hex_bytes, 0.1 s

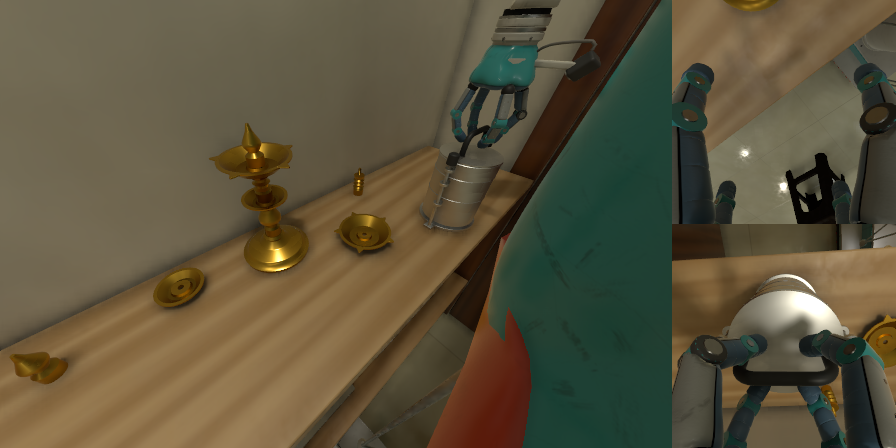R 250 142 401, 2 100 -1, -99 2 12, 38, tips 0 -27 123, 25 0 123, 0 25 123, -25 0 123. L -386 155 -251, 1 100 0, 67 0 74, 126, tips 0 73 123, 73 0 123, 0 -73 123, -73 0 123. Base. Head -48 41. Camera 322, 0 66 75, 100 0 0

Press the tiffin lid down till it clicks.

7FF802807800800800AAA800800800800800800800800800800800800800800800800800800000800800800800800800800800800800800800800800800800800
